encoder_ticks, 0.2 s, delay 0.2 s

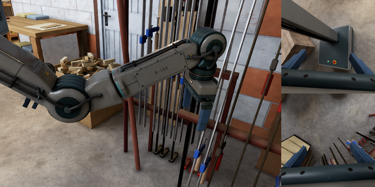R joints 48 0 67 2 -115 2, 723 -235 1076, -1 3 -100, 3 100 3, 110. L joints -41 34 110 -117 90 -6, 86 308 827, -44 -50 -74, 3 82 -57, 110. Torso joints 915. Camera 471 -714 1406, 17 87 -46, 98 -17 3
2593,2048,2806,2068,741,2074,110,1580,2435,3297,716,3071,1982,110,915

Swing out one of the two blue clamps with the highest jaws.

2561,2051,2785,2178,767,2214,110,1655,2547,3185,1140,2997,1955,110,914
